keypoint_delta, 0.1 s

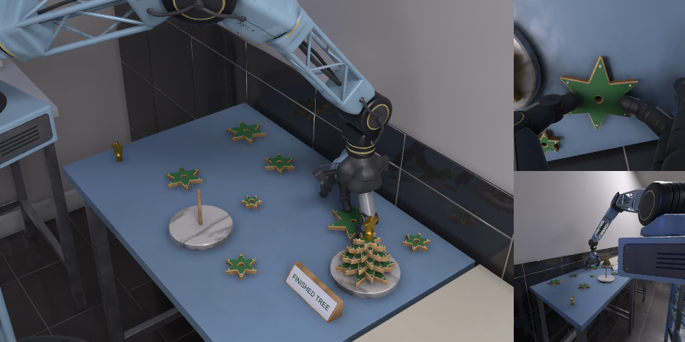R 208 951 1188, 0 100 0, -27 0 96, 54, tips 0 -40 165, 30 109 169, 0 37 168, -30 109 169. Camera 971, 0 57 82, 100 1 0

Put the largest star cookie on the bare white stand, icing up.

R499488500496501515504500486t500505499i500495503m500493498r500495503
